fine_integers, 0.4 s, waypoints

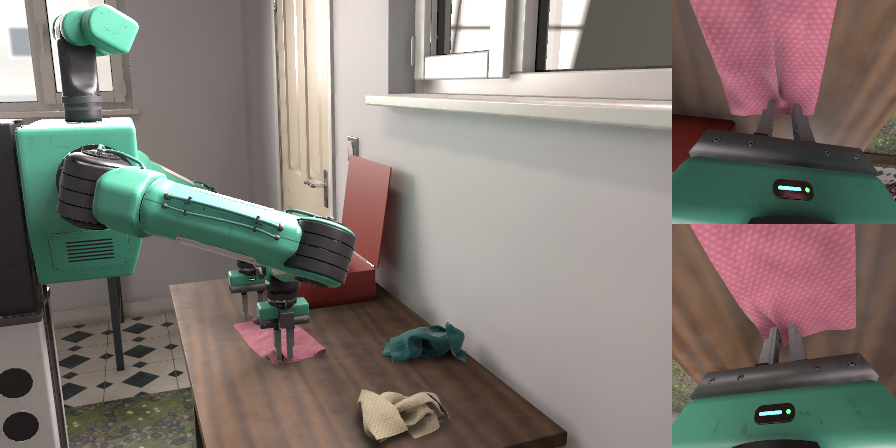R 428 -100 19, 0 0 -100, 100 -4 0, 15. L 404 133 26, 0 0 -100, -100 5 0, 24. Base. Camera 130 -1332 618, 32 92 -23, 94 -33 -2
42814,-9954,1899,-22588,-21804,58,1476,40404,13293,2647,-21675,22721,61,2424,0,0,0

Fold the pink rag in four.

42510,-9921,1863,-22585,-21799,70,702,40397,13336,2747,-21663,22705,52,932,-17,22,10
